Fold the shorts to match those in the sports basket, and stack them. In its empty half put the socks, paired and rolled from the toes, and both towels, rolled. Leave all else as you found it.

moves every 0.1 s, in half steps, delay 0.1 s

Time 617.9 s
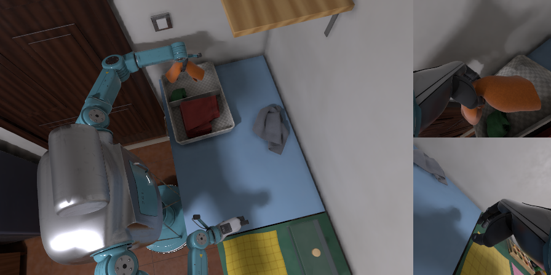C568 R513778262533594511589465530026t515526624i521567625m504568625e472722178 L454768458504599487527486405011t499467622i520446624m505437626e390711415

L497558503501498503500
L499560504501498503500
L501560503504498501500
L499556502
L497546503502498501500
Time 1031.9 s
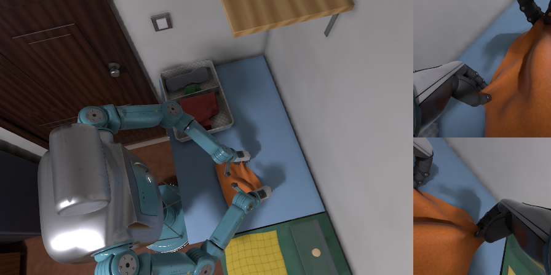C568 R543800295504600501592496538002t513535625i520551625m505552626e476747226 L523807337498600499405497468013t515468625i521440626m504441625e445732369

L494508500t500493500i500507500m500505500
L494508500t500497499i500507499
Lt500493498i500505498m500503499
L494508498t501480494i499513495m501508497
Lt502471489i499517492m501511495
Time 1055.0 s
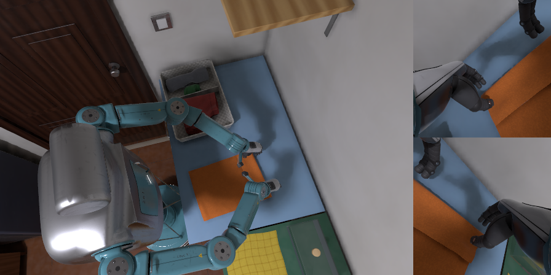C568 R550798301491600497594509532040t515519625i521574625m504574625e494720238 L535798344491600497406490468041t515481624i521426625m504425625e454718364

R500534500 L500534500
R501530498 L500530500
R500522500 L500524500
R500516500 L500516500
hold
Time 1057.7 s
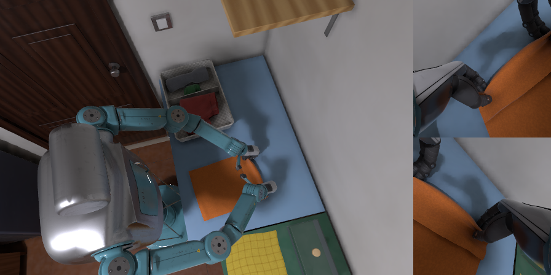C568 R548807301491600497594510532011t515533625i521559626m504559626e491725240 L533807343490599496406489469016t515471624i521441626m504440626e453724360

R496504499t500503499i500492499m500494499 L496502501t500496500i500507499m500506499
R496504499i499492499m500494499 L496504501t500496501m500506500
R494504498i499492498m500493499 L494504500t500495500i500507499m500506499
Ri499492498m500493499 Lt500493500i500507499m500506500
R497504497t500506499i500496499m500497499 Lt500498499i500508498m500507499
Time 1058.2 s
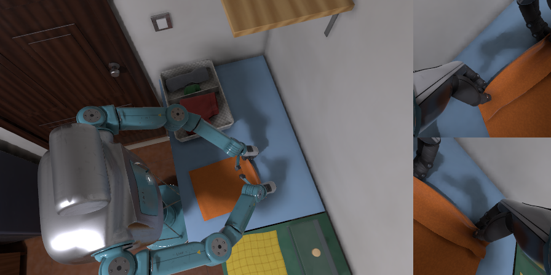C568 R547807301491600497594509532005t516533626i521553626m504553626e491726239 L532807342490599496406489469007t515468625i521446626m504446626e453723361

Rt501516495i499490496m500496497 Lt500495499i499504499m500505499
Rt502526491i498483493m501493495 Lt501484496i498510497m500505497
Rt503532487i497479491m501490494 Lt503474491i498515493m501507495
L497504501t504467487i498521491m501510494
hold
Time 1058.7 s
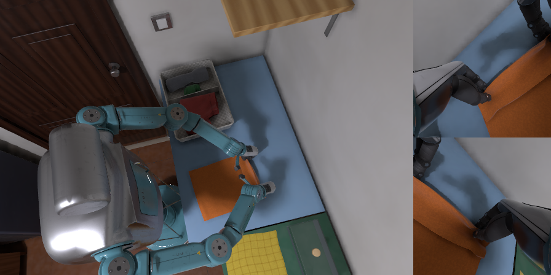C568 R547807300491600497594510532003t516534625i522551626m504552626e491726239 L531807342490599496406489469003t515467625i522449626m504449626e453723362

Rt502532487 Li494518492
Li497518491
hold
Rm501489495 L497506501t504469487
hold
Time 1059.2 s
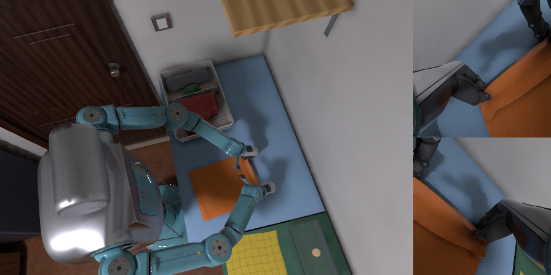C568 R547807300491600497594510532003t516533625i522550626m504552626e491726239 L531806342490599496406489468001t514466625i522450625m504450626e452723362

R500502500501500498500 L497504501503500497500
R498500499502500492500m500489494 L497502501505500491500
R496498499505500485500 L497500503505500485500
R494496498507500477500 L495498503507498477500
R494494498509500473500 L493498502509498473500
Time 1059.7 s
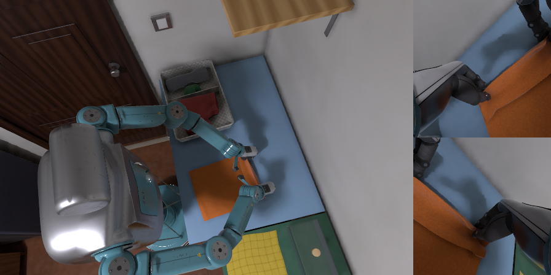C568 R547806300498600499595502532003t516533625i523550626m505552627e491727234 L531806343498600499405498468001t514466625i522450626m504449626e451723366

R496492499509500471500 L494496500509500471500
R496494499509500471500 L496496501510500470500
R496494499510500470500i496480491 L496496501510500470500t504470488
R494494498510500470500 L494496500510500470500e487518508
R494494498510500470500e485522482 L494496500510500470500m501511494
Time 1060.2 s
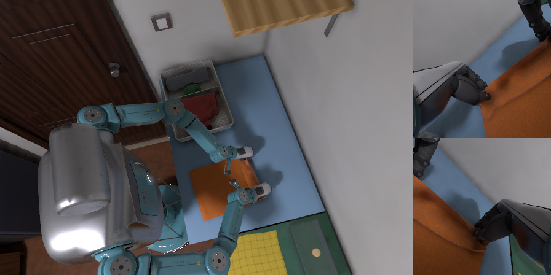C568 R546804300524597508592475531003t516534625i522551626m505553627e488732227 L531804343524597508408525469001t514465625i522450626m504449626e447728371

R494496498512500470500 L494496498509500471500
R493496496511500472500 L494496498509500471500
R491496495509500471500 L492496499510500470500
R493496496510500470500 L490496499510500470500
R490500497510500470500 L490500499509500471500
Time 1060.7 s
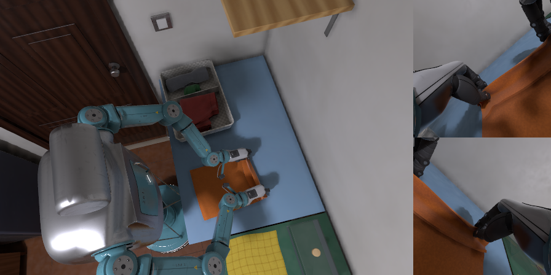C568 R546803300545588515583452528003t516535625i522552626m504554627e484737224 L530803342546587515417548472000t514464625i522449626m504448626e444732370

R489500496509500471500 L490502499509500471500
R487502494509500471500e483522507 L488502498510500470500
R483504493510500470500e482522511 L483504495510500470500
R480506491509500471500 L478506495511500472500
R476508490509500473500 L477506495510500476500
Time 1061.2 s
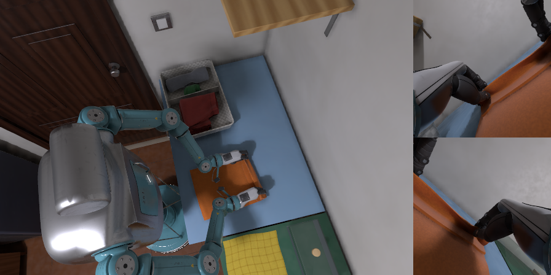C568 R542802299568569523566428522003t516536625i522552626m504554628e478745225 L527803342569569523435573478000t515464625i522449626m504448627e439741364

R476508490507500479500 L477508495506500481500e491518476
R476508490 L477508495504498489500
R480508489501502496500 L478508495
R486508491 L482508496501500498500
R491504495499500497500 L489506501
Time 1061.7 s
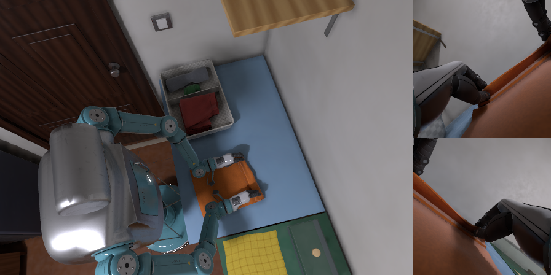C568 R537803297576560526557420518003t516536625i522553626m504555628e474748225 L522804340576559526444581481000t515464625i522449626m504448627e437745361

hold
R499502497
hold
hold
R501496498 L497498503
